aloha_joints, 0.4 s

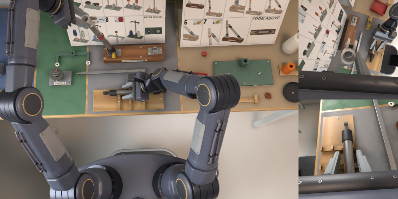R joints -10 48 2 108 49 28 57, 436 41 852, 0 68 -73, 100 -1 0, 36. L joints -1 44 10 38 3 94 109, 614 148 1133, 4 -51 -86, -98 -18 6, 31. Torso joints 492. Base. Camera 124 -56 1989, 24 0 -97, -4 -100 -1
[-0.016, 0.769, 0.174, 0.664, 0.053, 1.648, 1.903, 0.28, -0.174, 0.830, 0.034, 1.881, 0.849, 0.494, 1.002, 0.33, 0.492, 0.000, 0.000, 0.000]

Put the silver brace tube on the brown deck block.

[-0.011, 0.764, 0.174, 0.709, 0.055, 1.607, 1.896, 0.00, -0.170, 0.842, 0.038, 1.877, 0.852, 0.489, 0.996, 0.00, 0.492, 0.000, 0.000, 0.000]
